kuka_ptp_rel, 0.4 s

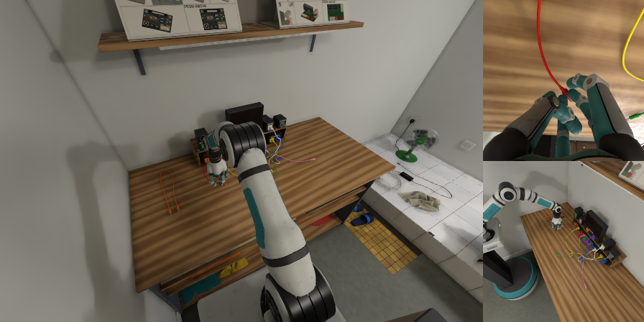R joints 0 50 79 -2 55 134, 676 -10 66, -8 -3 -100, -68 -73 8, 22, tips 0 28 99, 21 -7 146, 10 11 147, -9 11 147, -21 -7 147. Torso joints 683. Base. Camera 19 153 835, 67 -30 -68, -41 -91 0

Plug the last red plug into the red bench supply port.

PTP_REL {A1 0.65, A2 -0.01, A3 -1.76, A4 0.24, A5 -0.04, A6 -15.66}
GRIP(7.0)
